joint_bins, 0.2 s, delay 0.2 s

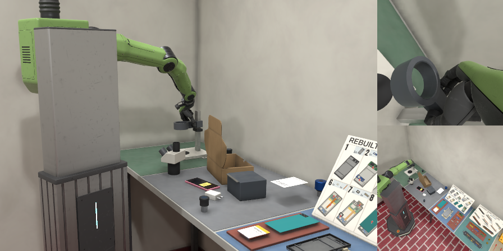R joints -50 80 44 14 76, 201 -832 171, -14 -44 -89, 95 -30 0, 50, tips 15 14 124, 24 79 125, 6 79 126, -10 43 55. Torso joints 808. Base. Camera -1223 671 561, 68 -71 -19, -72 -69 0

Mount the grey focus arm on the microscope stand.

129 127 128 127 127 94 128 128 128 128 128 128 128 128 128 128 128 128 129 128 128 128
